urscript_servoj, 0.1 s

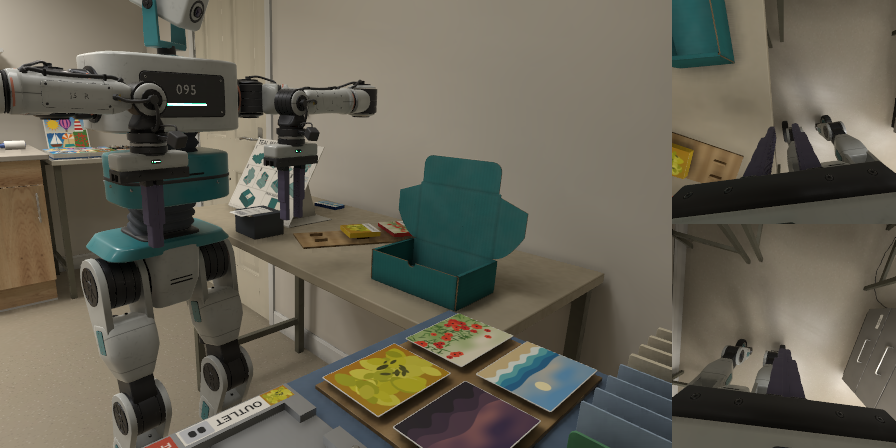R joints 91 50 -93 135 89 -88 85, 310 -170 154, 0 0 -100, 0 -100 0, 0. L joints 91 50 -93 135 89 -88 85, 309 169 153, 0 0 -100, 0 -100 0, 30. Torso joints 394. Base. Camera 1129 -545 415, -66 70 -26, 72 69 2
servoj([1.5942, 0.8736, -1.6208, 2.3600, 1.5584, -1.5403, 1.4842]) # right
rq_move(255) # right
servoj([1.5868, 0.8770, -1.6166, 2.3620, 1.5539, -1.5384, 1.4841]) # left
rq_move(195) # left
set_torso([0.394])
set_base([0.000, 0.000, 0.0000])

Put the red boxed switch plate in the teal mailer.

servoj([1.5951, 0.8700, -1.6204, 2.3604, 1.5591, -1.5417, 1.4880]) # right
servoj([1.5827, 0.9410, -1.6174, 2.3779, 1.5487, -1.5375, 1.4187]) # left
rq_move(115) # left
set_base([0.000, 0.000, 0.0001])
